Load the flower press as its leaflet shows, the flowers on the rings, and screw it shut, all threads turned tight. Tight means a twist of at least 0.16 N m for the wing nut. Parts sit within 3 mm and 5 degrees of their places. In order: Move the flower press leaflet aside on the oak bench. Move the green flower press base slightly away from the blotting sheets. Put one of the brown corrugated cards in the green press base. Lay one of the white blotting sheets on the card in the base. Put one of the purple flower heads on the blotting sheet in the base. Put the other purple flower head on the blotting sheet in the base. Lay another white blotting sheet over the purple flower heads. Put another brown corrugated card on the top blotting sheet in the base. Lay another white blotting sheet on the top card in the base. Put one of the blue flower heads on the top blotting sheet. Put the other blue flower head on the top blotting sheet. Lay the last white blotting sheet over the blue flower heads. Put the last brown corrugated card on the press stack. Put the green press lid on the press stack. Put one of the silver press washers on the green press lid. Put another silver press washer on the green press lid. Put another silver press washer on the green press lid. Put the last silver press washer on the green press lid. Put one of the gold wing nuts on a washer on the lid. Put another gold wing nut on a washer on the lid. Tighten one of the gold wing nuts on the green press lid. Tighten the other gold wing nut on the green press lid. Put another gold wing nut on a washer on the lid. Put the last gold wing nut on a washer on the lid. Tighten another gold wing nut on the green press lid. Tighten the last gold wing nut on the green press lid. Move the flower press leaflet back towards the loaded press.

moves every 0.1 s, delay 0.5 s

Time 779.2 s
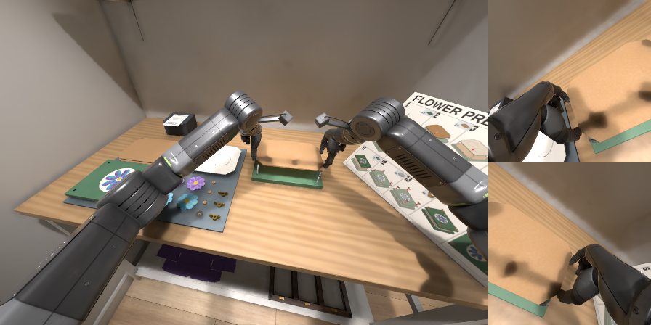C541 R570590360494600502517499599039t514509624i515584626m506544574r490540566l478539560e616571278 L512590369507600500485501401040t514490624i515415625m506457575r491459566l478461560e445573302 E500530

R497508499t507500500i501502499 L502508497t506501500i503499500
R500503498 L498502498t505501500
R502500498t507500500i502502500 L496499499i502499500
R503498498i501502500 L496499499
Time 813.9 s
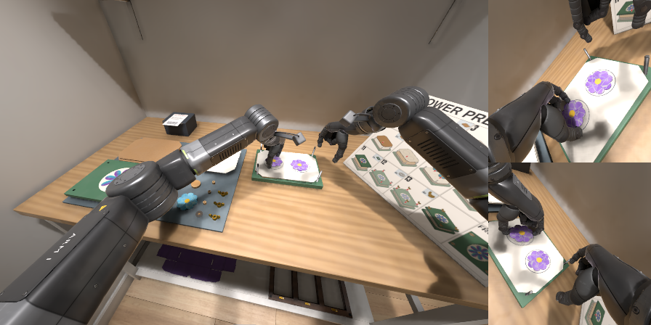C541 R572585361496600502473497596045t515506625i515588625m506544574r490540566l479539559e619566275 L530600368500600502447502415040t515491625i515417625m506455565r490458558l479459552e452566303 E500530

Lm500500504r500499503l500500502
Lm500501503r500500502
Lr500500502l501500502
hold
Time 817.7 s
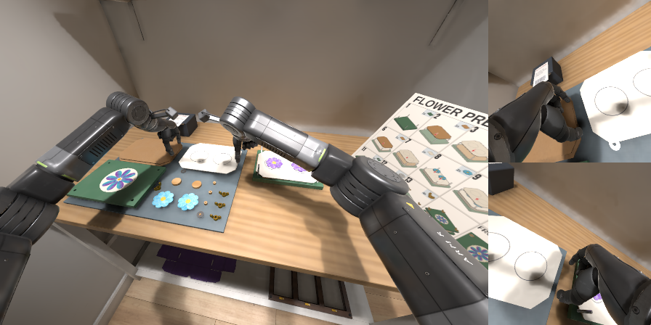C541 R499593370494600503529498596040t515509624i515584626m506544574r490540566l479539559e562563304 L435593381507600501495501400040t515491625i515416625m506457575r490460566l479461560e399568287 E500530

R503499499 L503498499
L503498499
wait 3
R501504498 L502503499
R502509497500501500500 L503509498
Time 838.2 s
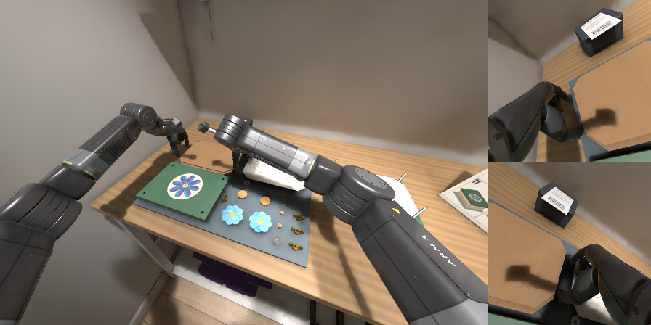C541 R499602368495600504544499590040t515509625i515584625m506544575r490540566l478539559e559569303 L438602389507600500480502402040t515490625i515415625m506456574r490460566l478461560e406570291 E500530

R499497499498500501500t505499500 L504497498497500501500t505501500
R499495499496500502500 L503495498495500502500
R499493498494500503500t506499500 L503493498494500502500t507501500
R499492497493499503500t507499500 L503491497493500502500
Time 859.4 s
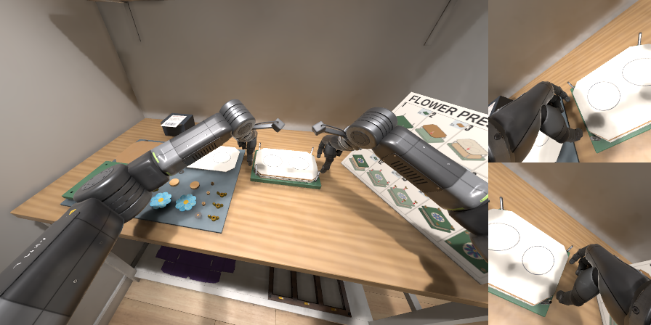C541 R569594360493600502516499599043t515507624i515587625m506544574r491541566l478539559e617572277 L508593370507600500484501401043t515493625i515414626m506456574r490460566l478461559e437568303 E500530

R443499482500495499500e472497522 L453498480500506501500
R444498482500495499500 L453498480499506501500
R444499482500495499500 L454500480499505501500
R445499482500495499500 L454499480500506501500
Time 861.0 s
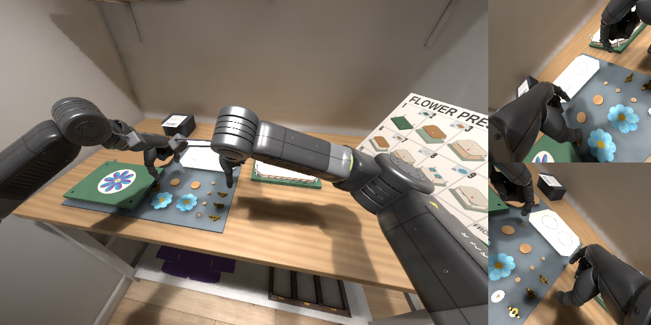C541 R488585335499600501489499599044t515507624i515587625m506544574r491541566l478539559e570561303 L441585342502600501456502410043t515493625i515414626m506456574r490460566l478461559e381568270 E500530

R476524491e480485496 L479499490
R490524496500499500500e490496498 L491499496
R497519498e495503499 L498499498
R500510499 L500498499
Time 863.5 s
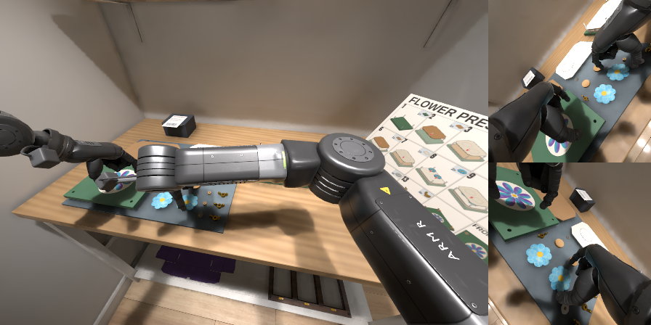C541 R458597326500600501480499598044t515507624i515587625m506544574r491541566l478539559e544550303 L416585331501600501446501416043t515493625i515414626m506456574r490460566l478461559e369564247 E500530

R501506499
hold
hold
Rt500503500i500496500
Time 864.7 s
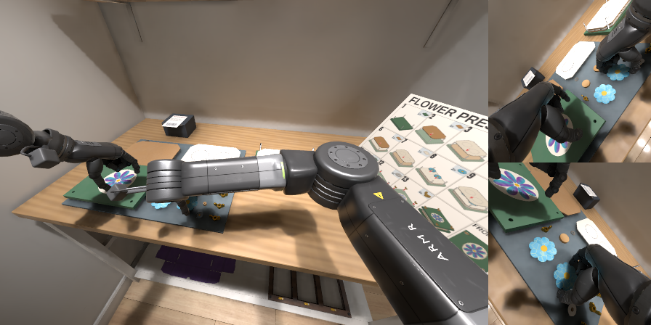C541 R459605326500600501478499598039t515510624i515583625m506544574r491541566l478539559e545554303 L416585331501600501446501416043t515493625i515414626m506456574r490460566l478461559e369564247 E500530

R501479499m500500497l500500498
R502472499m500500497r500500497l500501498 L502498499
R504465499e502480499 L504498499
R509463498m500500497r500501498l500501498e506475498 L509498498
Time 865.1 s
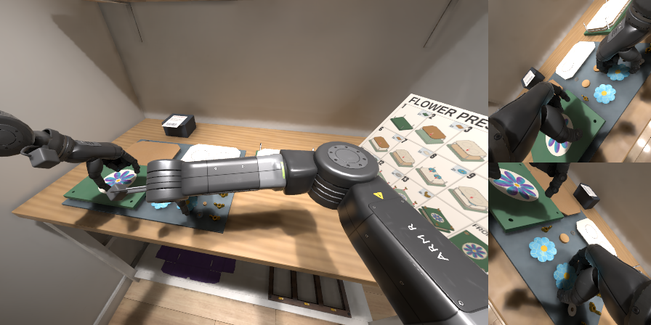C541 R459605326500600501478499598037t515510624i515581625m506544572r490541563l479539557e545554303 L416585331501600501446501416043t515493625i515414626m506456574r490460566l478461559e369564247 E500530

R523468496e521469498 L524499496
R538478493e535476499 L539499493
R548490492m500501499r500501499e544489501 L549504491
R546496493e543498500 L547507492e508506519
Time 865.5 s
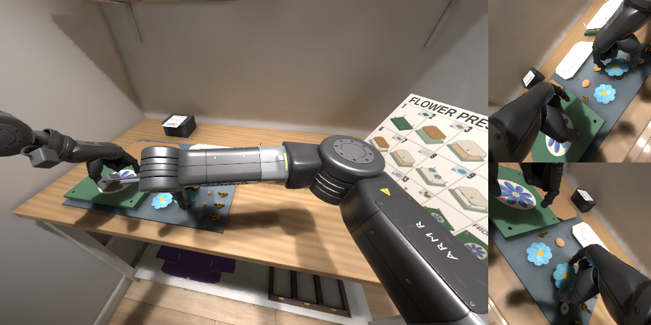C541 R459596326500600501478499598037t515510624i515581626m506544568r490541560l479540554e545551303 L416585331501600501446501416043t515493625i515414626m506456574r490460566l478461559e369564247 E500530

R534499495 L534518494
R519499496500500500500 L520524496
R508500496 L508526497
L503517498
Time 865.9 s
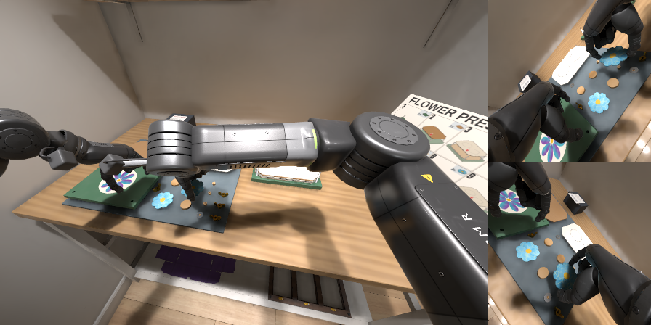C541 R467586325500600501478499598037t515510624i515581626m506544565r490541558l478541553e553541303 L425585330501600501446501416043t515493625i515414626m506456574r490460566l478461559e371565250 E500530

L501508499
L502503499
hold
hold
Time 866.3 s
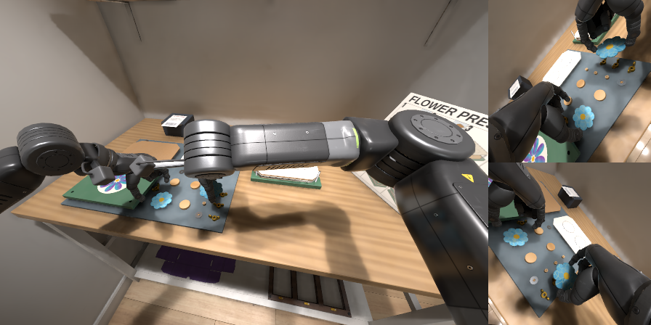C541 R480585323500600501478499598038t515510624i515581626m506545565r490542558l478541552e565540302 L438593328500600501446501416043t515493625i515414626m506456574r490460566l478461559e372568255 E500530

hold
L501503499
L501508499
L501513499
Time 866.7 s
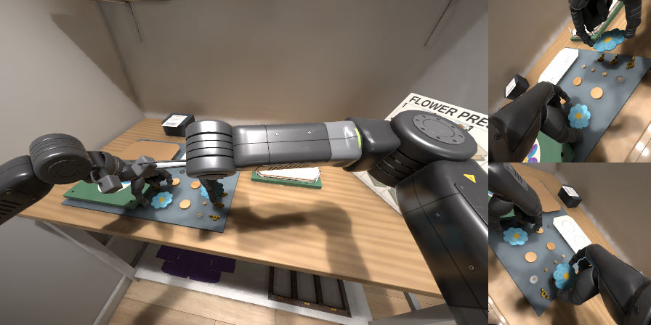C541 R481585323500600501478499598038t515510624i515581626m506545565r490542558l478541552e566540302 L439597328501600501446501416043t515493625i515414626m506456574r490460566l478461559e372569254 E500530

L501514499
L501512499
L501510499
L501505499
hold
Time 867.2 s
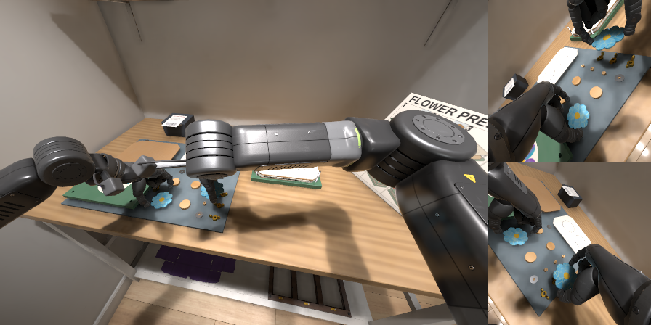C541 R481585323500600501478499598038t515510624i515581626m506545565r490542558l478541552e566540302 L439599328501600501446501416043t515493625i515414626m506456574r490460566l478461559e372570253 E500530

hold
Lt500498500i500502500
Lt500496500i500504500
Lt500496500i500504500
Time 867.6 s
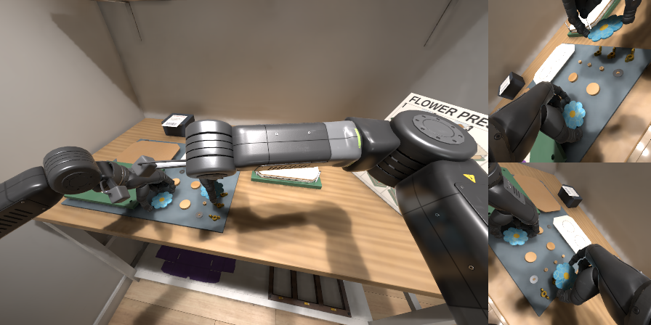C541 R481585323500600501478499598038t515510624i515581626m506545565r490542558l478541552e566540302 L439604328501600501446501416043t515493625i515414626m506456574r490460566l478461559e372571252 E500530

Lt500496500i500504500
Lt500499500i500501500
Lt500495500i500505500m500500499r500500499l501500499
Lt501494500i501507500m500500497r500500497l501500497
Lt501493500
Li500507499m500500497r500500497l501500497
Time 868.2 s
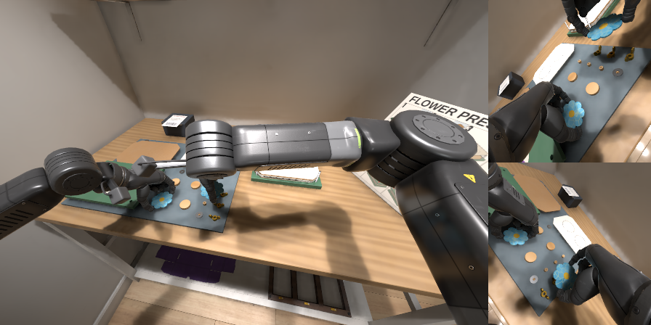C541 R481585323500600501478499598038t515510624i515581626m506545565r490542558l478541552e566540302 L439604328501600501446501416039t515490625i515416626m506456574r490460566l478461559e372571252 E500530

Lt500492499m500500497r500500497
Lm500500497r500500497l500500498
Lm500500497r500500497l500499498
L501495499
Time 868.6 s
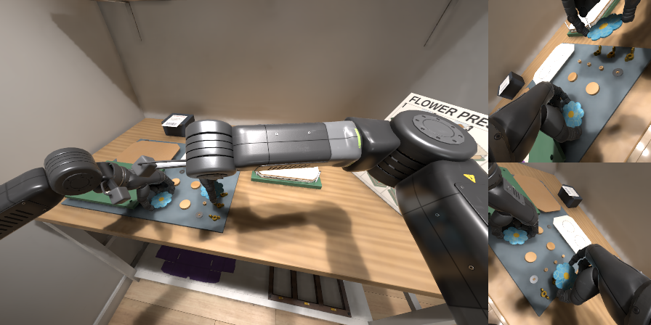C541 R481585323500600501478499598038t515510624i515581626m506545565r490542558l478541552e566540302 L439604328501600501446501416037t515489625i515418626m506456572r490460564l479461557e372571252 E500530

L501489499i501507500m500500497r500499498l500499499
L501479500
R502499500 L502468500
R509499504 L509462504t500494500m500499499r499499499l500499499
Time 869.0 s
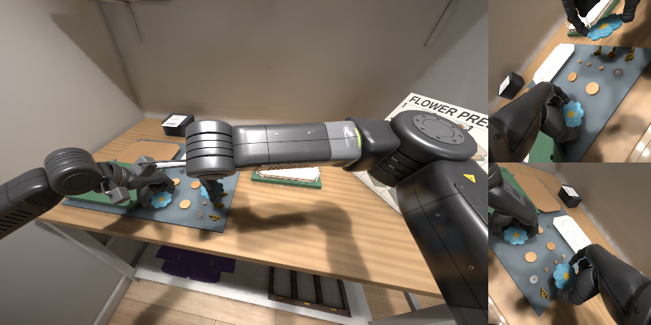C541 R481585323500600501478499598038t515510624i515581626m506545565r490542558l478541552e566540302 L439604328501600501446501416036t515488624i515418625m506456568r490460560l479461554e372571252 E500530

R519499510 L519461510
R531499517 L531470518
R541499523 L541481524e529498546
R548499527 L548492527
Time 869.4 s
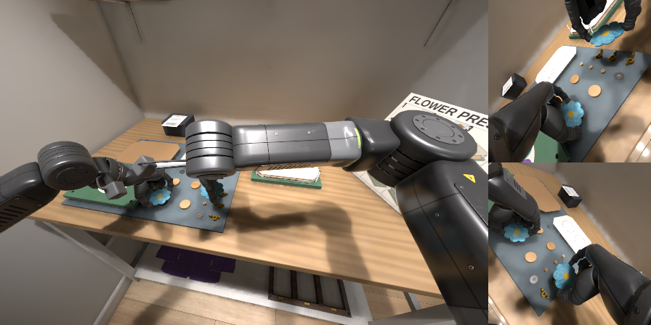C541 R481585323500600501478499598038t515510624i515581626m506545565r490542558l478541552e566540302 L439599328501600501446501416036t515488624i515418625m506456565r491459558l479459553e372570253 E500530

R551499528501499500500 L550496529
R550499528e541506486 L550499528
R550498528e539505484 L550499529501499500500
R550498529e537506483 L550499529
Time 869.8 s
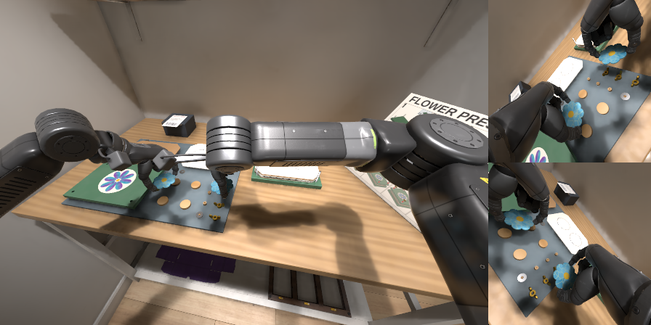C541 R489585328500600501478499598038t515510624i515581626m506545565r490542558l478541552e573541302 L447586333501600501446501416037t515489624i515419625m506455564r490458558l478458552e377569264 E500530

R551498529e533508483 L550498529501499500500
R551499529501500501500e530508483 L550499529
R550499528e527507483 L549498529
R550500528 L550499530
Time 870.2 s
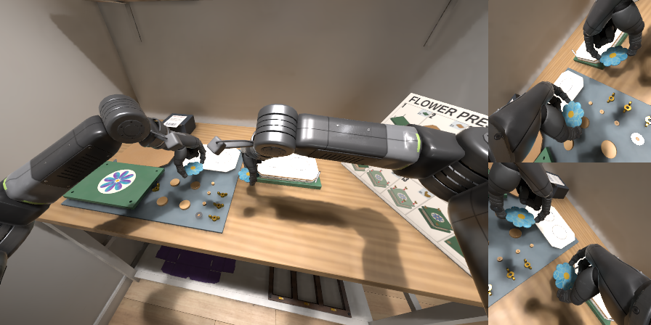C541 R508586339500600501477499597038t515510624i515581626m506545565r490542558l478541552e589544297 L466585344501600500446501416037t515489624i515419625m506455564r490458558l478458552e391569281 E500530

R549499528 L549499529
R546500527 L546499527501499500500
R541502524501500500500 L540498524
R529506516 L529499518
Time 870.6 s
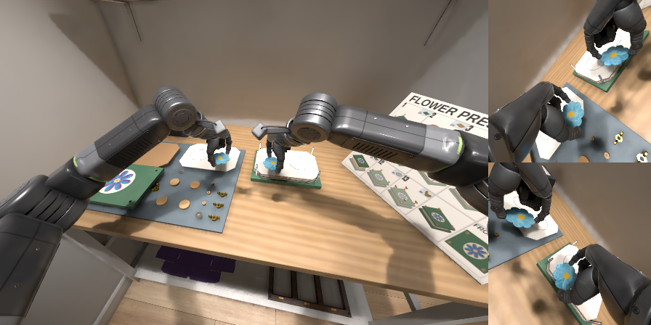C541 R527585351499600502477498597038t515510624i515581626m506545565r490542558l478541552e602546290 L485585356500600500447500415037t515489624i515419625m506455564r490458558l478458552e409567294 E500530

R516510508 L515499510
R504510502 L504499503
R499506500
hold
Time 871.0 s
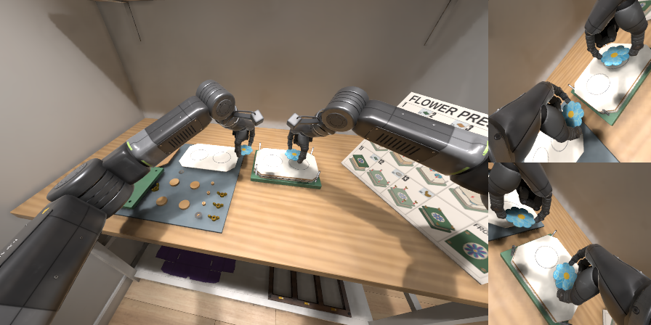C541 R546586362499600502477498597038t515510624i515581626m506545565r490542558l478541552e610549284 L504585368500600500448500415037t515489624i515419625m506455564r490458558l478458552e429564302 E500530

hold
R500499499
hold
hold
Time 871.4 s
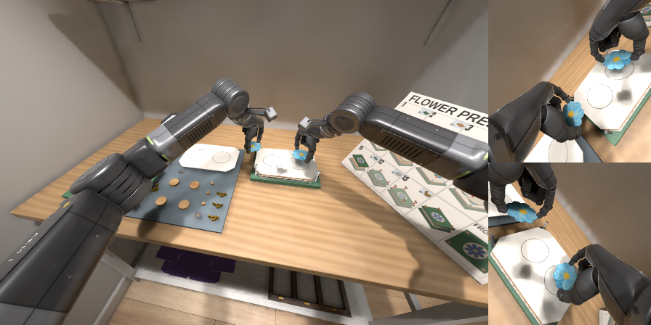C541 R552589365499600503477497597038t515510624i515581626m506545565r490542558l478541552e612552283 L510585372500600501448500415037t515489624i515419625m506455564r490458558l478458552e439562303 E500530

hold
hold
R498498499 L498499499
R497498499 L497499499
hold
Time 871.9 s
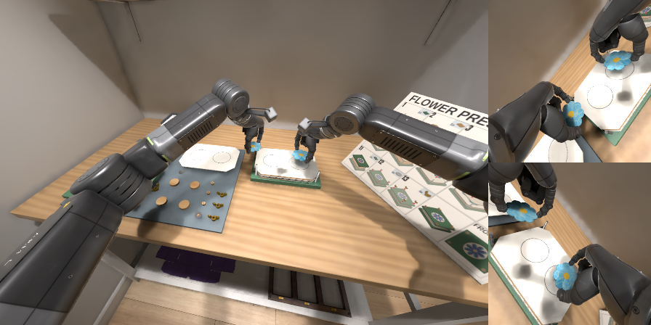C541 R553590366499600503477497597038t515510624i515581626m506545565r490542558l478541552e612552283 L510585372500600501448501415037t515489624i515419625m506455564r490458558l478458552e439562303 E500530

L498499499
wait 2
R499503498
R499508498e500501500
R500513498
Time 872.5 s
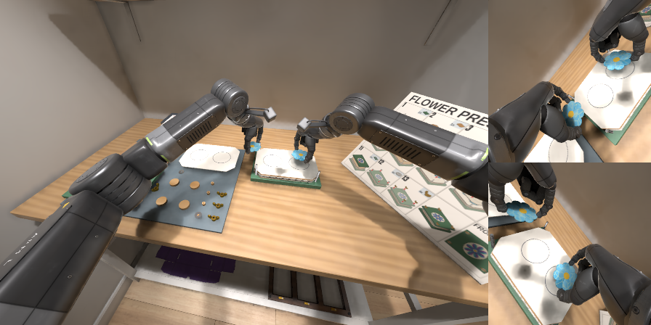C541 R552590366499600503477497597038t515510624i515581626m506545565r490542558l478541552e612552283 L510585372500600501448501415037t515489624i515419625m506455564r490458558l478458552e439562303 E500530

R500513499
R500512498
R499509499t500506500i501494500
R499504499t500502500i500498500
R499501499t500499500i500501500
Rt500499500i500501500
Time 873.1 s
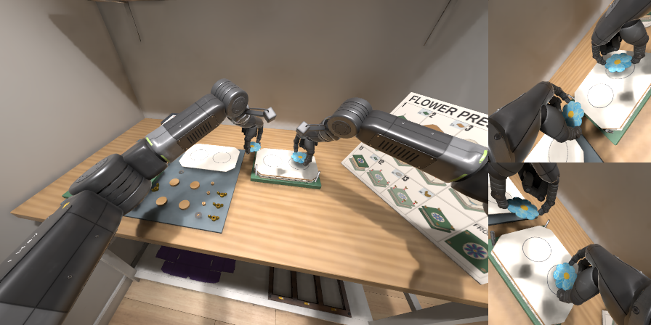C541 R552593365499600503477497597038t515510624i515581626m506545565r490542558l478541552e612553283 L510585372500600501448501415037t515489624i515419625m506455564r490458558l478458552e439562303 E500530

Rt500498500i500502500
Rt500498500i500502500
Rt500496500i500504500
Rt500497500i500504500m500499503r500500502l500500502
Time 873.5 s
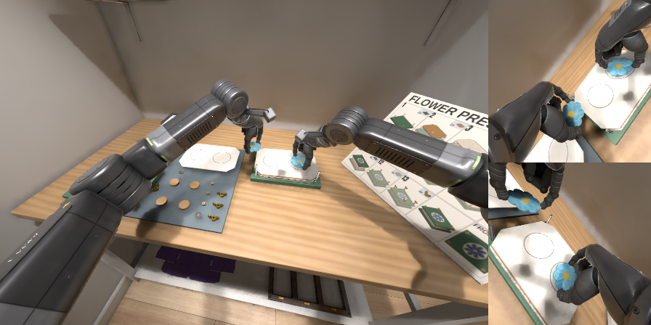C541 R552597365499600503477497597038t515510625i515582626m506545565r490542558l478541552e613555282 L510585372500600501448501415037t515489624i515419625m506455564r490458558l478458552e439562303 E500530

Rm500499506r500500504l500499504
Rm500500506r500499504
R499497499m500500505r500500503l500500503
R499492499m500500504r500500502l500500502
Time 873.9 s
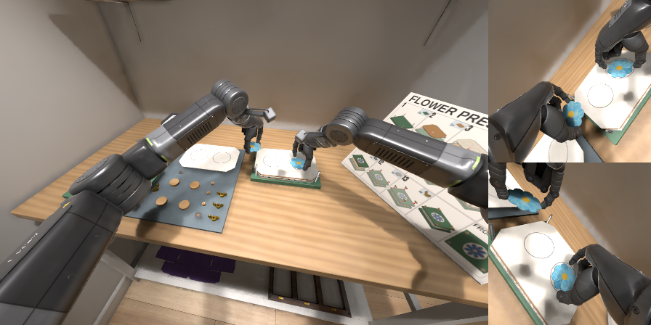C541 R552597365499600503477497597042t515507625i515585626m506545565r490542558l478541552e613555282 L510585372500600501448501415037t515489624i515419625m506455564r490458558l478458552e439562303 E500530

R500485499r500500502 L500499499
R506475498r500500502l501500501 L505499498
R514469497l501500501 L514499496
R529473495r500499501 L530498493501501499500e520495501
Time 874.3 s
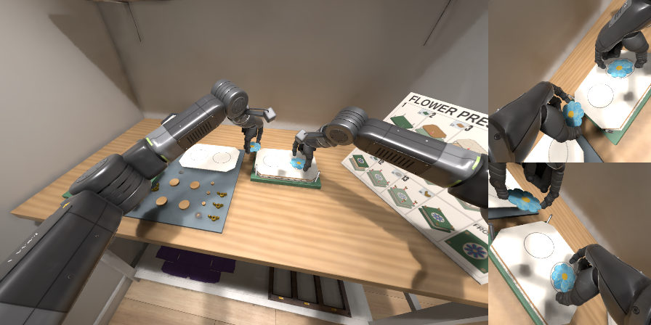C541 R552597365499600503477497597046t515505625i515588626m506544571r490541562l478540556e613555282 L510585372500600501448501415037t515489624i515419625m506455564r490458558l478458552e439562303 E500530

R540484492l500499501e518495481 L542500491502501499500
R541493492r500499501 L541508491502501499500
R531497494 L532517493
R516499497 L516523496501500499500
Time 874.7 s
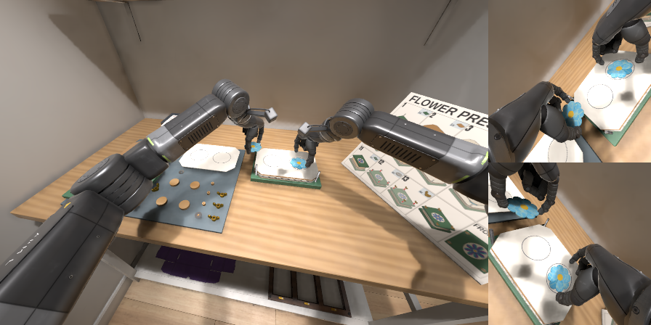C541 R554591365499600503477497597046t515505624i515588626m506544574r490542564l478540558e613553282 L511586372500600501448501415037t515489624i515419625m506455564r490458558l478458552e439562303 E500530

R505499499500500499500 L505523498
L498519499
L498513499t500495500i500505500
L500506499t500498500i500502500
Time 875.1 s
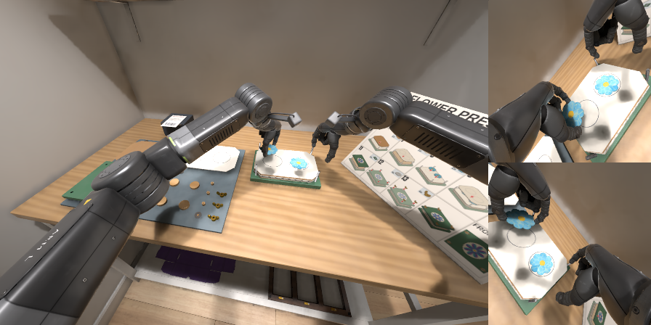C541 R568585363498600503477497597046t515505624i515588626m506544574r490540565l478539559e619551275 L526587369501600503447503415037t515489624i515419625m506455564r490458558l478458552e448561304 E500530

Lt500501500i500499500
Lt500501500i500499500
Lt500502500i500498500
Lt500503500i500498500
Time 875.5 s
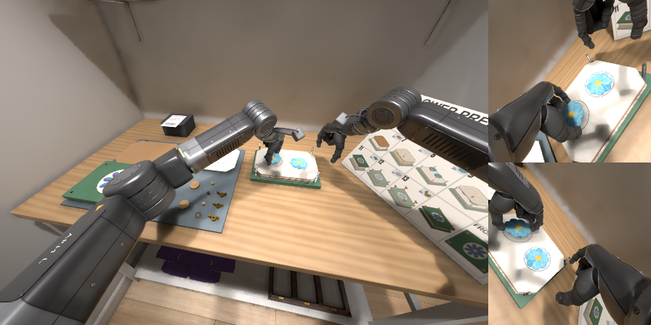C541 R571585363499600503477497597046t515505624i515588626m506544574r490540566l478539559e621551273 L529596369502600503447504415037t515489624i515419625m506455564r490458558l478458552e451566303 E500530

Lt500505500i500495500m500500502r500500501l500501501
Lt501506500m500501505r500502503l500502504
Lm500501507r501503504l500501503
Lt501503500m500500506r500501505l500500503
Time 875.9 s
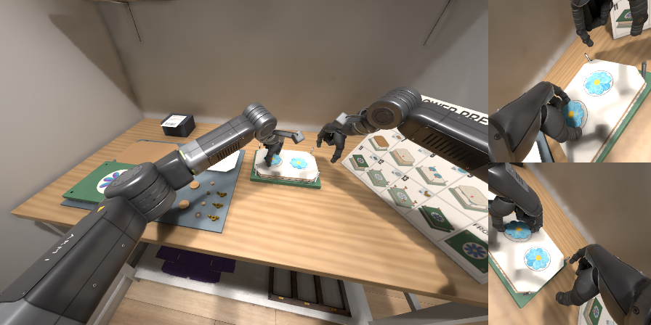C541 R571585363499600503477497597046t515505624i515588626m506544574r490540566l478539559e621551273 L529597369502600503447504415039t514490624i515417626m506455564r490458558l478458552e451567303 E500530

Lm500500504l500500503
Lm500500503r500499503l500500502
Lr500500502l501500502
Lr500500502
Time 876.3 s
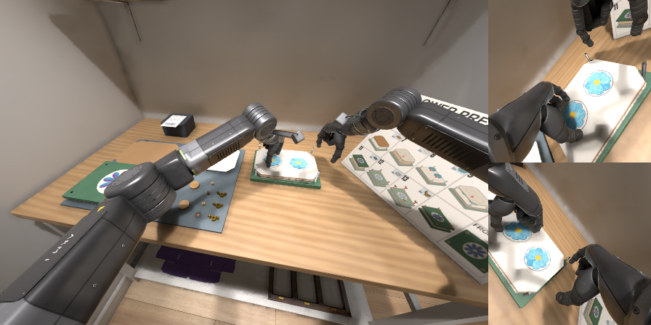C541 R571585363499600503477497597046t515505624i515588626m506544574r490540566l478539559e621551273 L529597369502600503447504415046t515495625i515412626m506456568r490460560l478460555e451567303 E500530

Lt500499500
Ll500501501
L498495499
R498498499 L498488499t499498500
R495498500t500504500i500496500 L494478500t499496500i500504500
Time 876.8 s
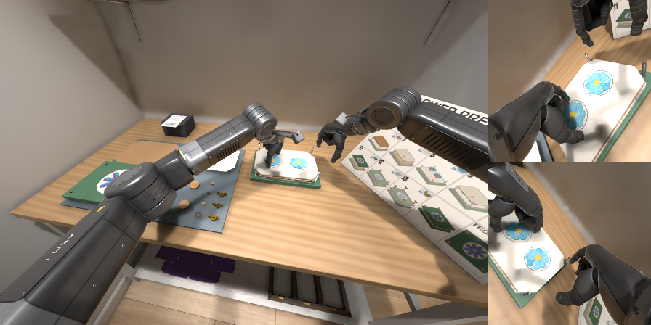C541 R571585363499600503477497597046t515505624i515588626m506544574r490540566l478539559e621551273 L529597369502600503447504415048t515497625i515412626m506456574r490460566l479460559e451567303 E500530

R488498501500502500500i500497500m500500499 L486469501500498500500t500496500
R477499503500504501500t500501500i500499500m500500501 L471470504500497499500t500499500i500499500
R464499505500505501500t500501500i500499500m500500501 L456480507499495499500t500496500i500504500m500500499r500499499l501500499
R457499506500506501500t500504500i500496500m500500498r500500499l501500499e477495523 L444491510499493499500t500499500i500501500m500500501r500499500l501500500e463498499
R453499507500507501500t499500500i500500499m500500499r500500501l501500500e473493525 L441497511499493499500t500498500i500502500m500500499e461500497
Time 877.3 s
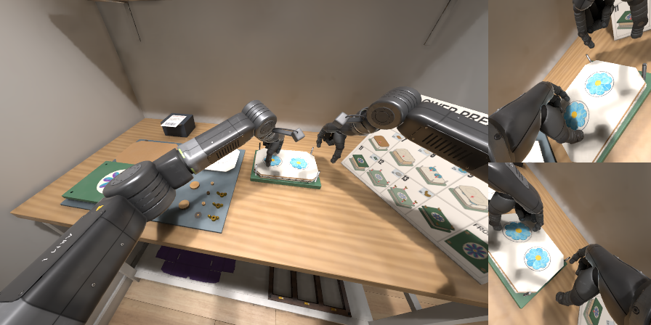C541 R571585363499600503477497597046t515505624i515588626m506544574r490540566l478539559e621551273 L528595369502600503447504415047t515495624i515412626m506456574r490460566l478461560e450566303 E500530

R453498508500508501500t500504500i500496500m500500499r500500499l500500499 L440498510499493499500i500499500m500500501r500500501
R453499507500508501500t500499500i500501500m500500501r500500501l500500501 L441499510498493499500
R453499507500507501500m500500501 L440498510499493499500
R453499507500507501500t500499500 L440499511499493499500
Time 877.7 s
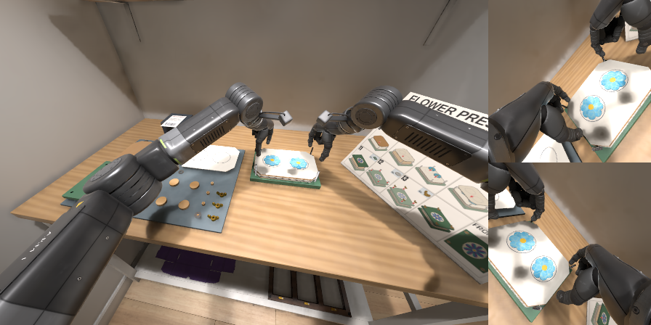C541 R561585364498600503482497598041t515508625i515585626m506544574r490540566l478539559e617551278 L516586371503600503451504413041t515491625i515416626m506456574r490460565l479461559e444562304 E500530

R453498507500507501500e461494522 L440499510499493499500
R453499507500508501500e459493520 L440499511499493499500
R454499508500507501500 L440499510499493499500
R453499508500507501500 L441499510499493499500e477497490
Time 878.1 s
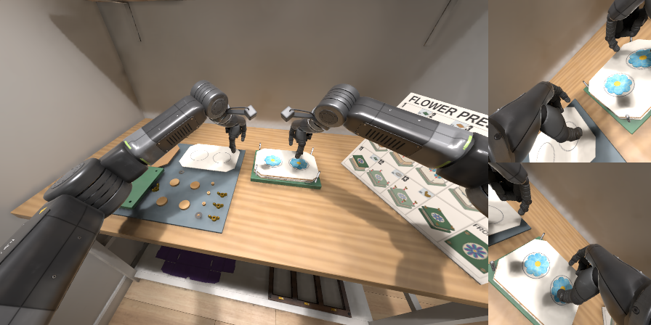C541 R543585368497600503493497600038t515510625i515583625m506544573r490540566l479539559e606548287 L493585376504600502460503408040t515491624i515416626m506456575r490460566l479461560e429563302 E500530

R453498507500507502500 L440498510499493499500e479495490
R454498507500508501500 L442498510499493499500e483495492
R458504506500507501500 L446504509499493500500
R466514505500505501500 L457514508500494500500
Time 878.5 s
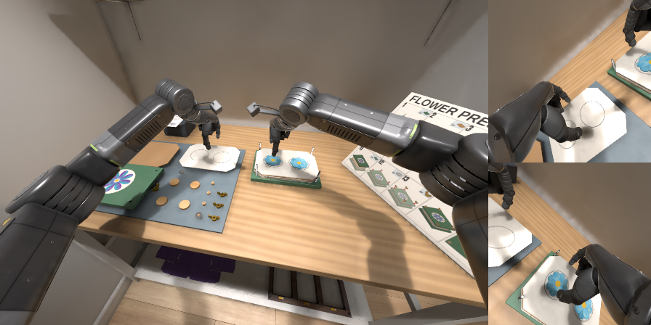C541 R525585371496600502503498600039t515510625i515584625m506544574r490540566l479539560e592546296 L470585380505600501469503405040t515490624i515416626m506456575r490460566l479461560e416564298 E500530

R478521503500503501500 L471520505500496500500
R490520501500502501500 L487520502
R498514500 L497513500
R501506499 L501506499
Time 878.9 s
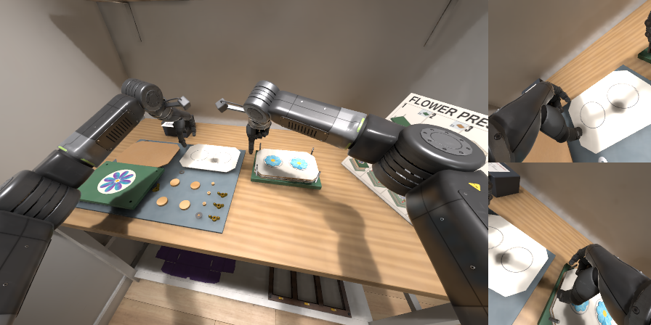C541 R506585374494600502513499599039t515510625i515584625m506544574r490540566l479539560e574545302 L447586384507600500478501402040t515490624i515416626m506456575r490460566l479461560e407563294 E500530

hold
R501499499
hold
hold
